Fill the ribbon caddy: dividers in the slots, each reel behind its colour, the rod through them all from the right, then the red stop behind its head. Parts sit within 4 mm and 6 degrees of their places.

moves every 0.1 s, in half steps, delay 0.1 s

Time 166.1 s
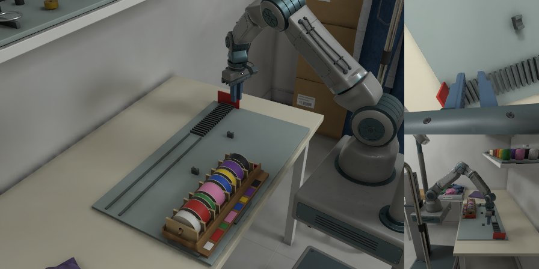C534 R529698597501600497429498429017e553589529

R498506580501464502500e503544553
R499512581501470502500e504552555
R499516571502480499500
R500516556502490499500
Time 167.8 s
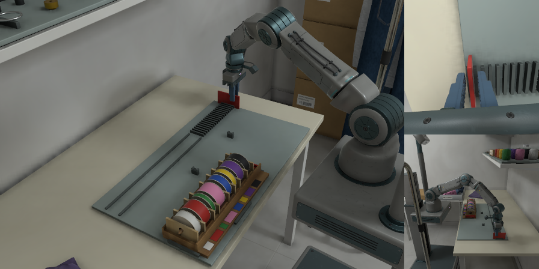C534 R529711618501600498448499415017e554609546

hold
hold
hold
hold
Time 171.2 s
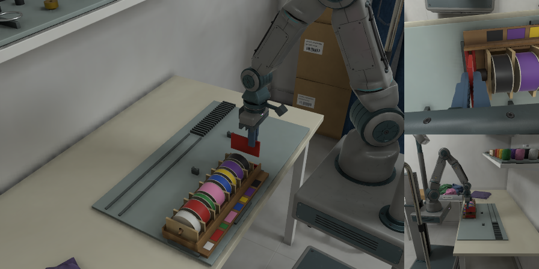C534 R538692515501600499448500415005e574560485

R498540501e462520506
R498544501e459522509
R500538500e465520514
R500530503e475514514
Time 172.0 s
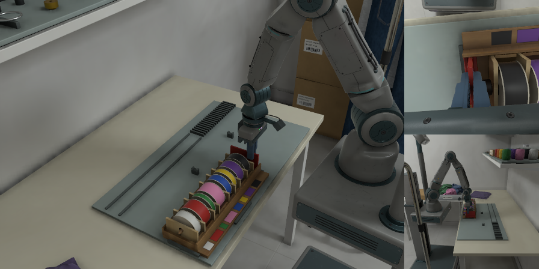C534 R537705515501600499448500415005e563566490

R500510500
hold
hold
R500500500
hold
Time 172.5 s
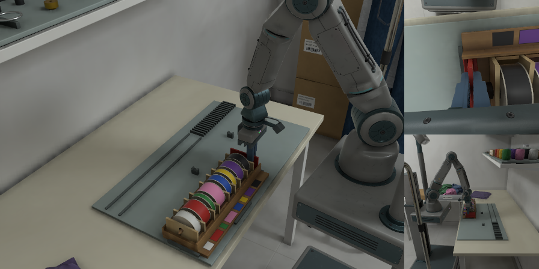C534 R537707515501600499448500415005e561567491

hold
hold
R500500500500500500512
hold
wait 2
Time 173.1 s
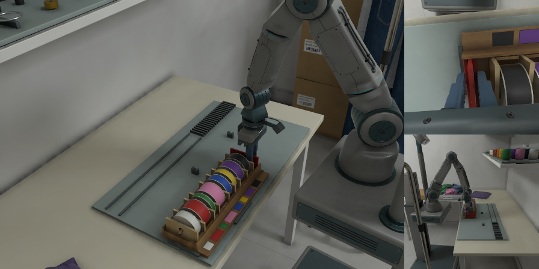C534 R537707515501600499448500415017e561567491

R500494500
R500480500
R500460500
R502440499
R502426499
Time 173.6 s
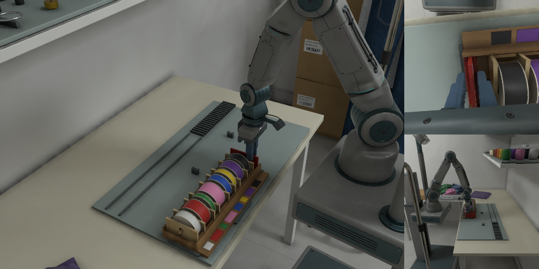C534 R537701515501600499448500415017e568563487

R502414499
R500412500500500500540
R502420499500500500540
R500434500500500500538
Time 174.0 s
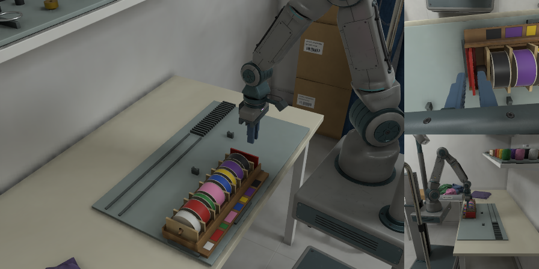C534 R538684515501600499448500415037e585556483

R500450500
R500468500
R500484500
hold
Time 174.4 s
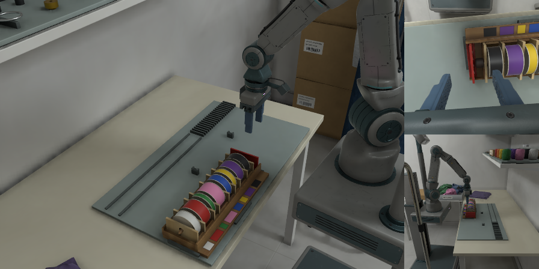C534 R538674515501600499448500415060e592554484

hold
hold
hold
hold
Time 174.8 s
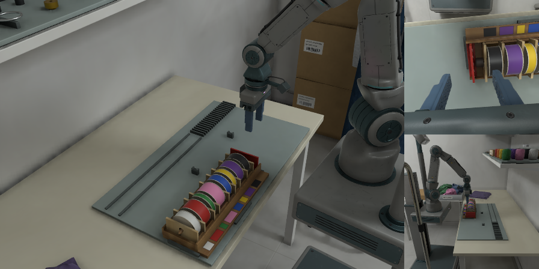C534 R538674515501600499448500415060e592554484

hold
hold
hold
hold
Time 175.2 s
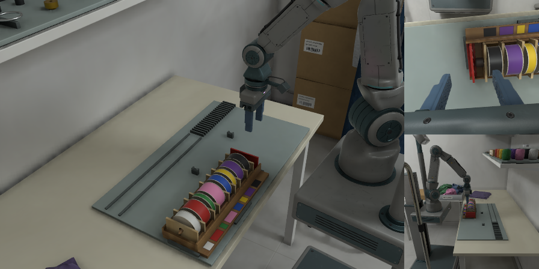C534 R538674515501600499448500415060e592554484

done
